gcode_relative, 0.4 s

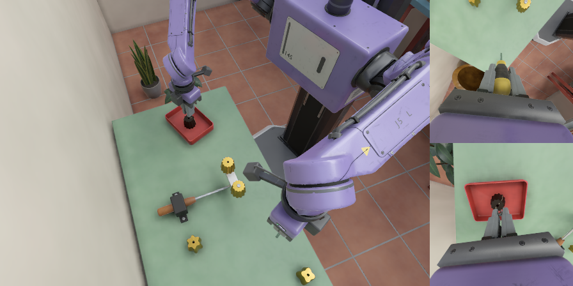R 480 -147 96, 0 0 -100, -22 98 0, 9. L 536 339 296, -2 1 -100, -99 -17 1, 28. Base. Camera 713 376 823, -27 -43 -86, -81 58 -3

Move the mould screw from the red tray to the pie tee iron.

T1 G91 G1 X3.3 Y50.0 Z17.7 A0.0 B0.0 C5.2 S7.2
T2 G91 G1 X0.0 Y0.0 Z0.0 A0.0 B0.0 C0.0 S0.0
